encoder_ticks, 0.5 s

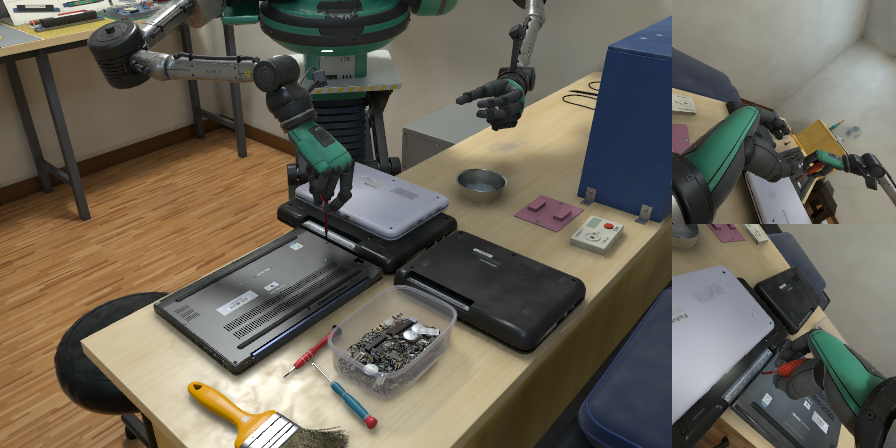R joints 71 45 -73 108 64 -63 8, 490 -70 99, -2 -13 -99, 60 79 -12, 9, tips 16 33 124, 24 58 125, 6 56 125, -10 43 56, -22 42 51. L joints -66 59 31 138 41 22 95, 363 211 207, 37 -93 -2, -93 -36 -3, 42, tips 15 -18 124, 23 -75 126, 6 -75 125, -10 -40 66, -21 -39 60. Torso joints 228. Base. Camera 1373 -137 584, -85 8 -51, 11 99 -2
2856,2559,1214,3281,2775,1327,2136,9,16,33,124,24,58,125,6,56,125,-10,43,56,-22,42,51,1295,2714,2404,3613,2515,2300,3127,42,15,-18,124,23,-75,126,6,-75,125,-10,-40,66,-21,-39,60,228,0,0,2048

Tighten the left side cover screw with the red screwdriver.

2894,2439,1238,3025,3161,1136,1228,1,18,49,119,23,49,122,6,52,124,-10,44,56,-21,42,50,1295,2714,2404,3613,2514,2300,3127,42,15,-18,125,23,-75,126,6,-75,125,-10,-41,66,-21,-39,60,228,0,0,2048
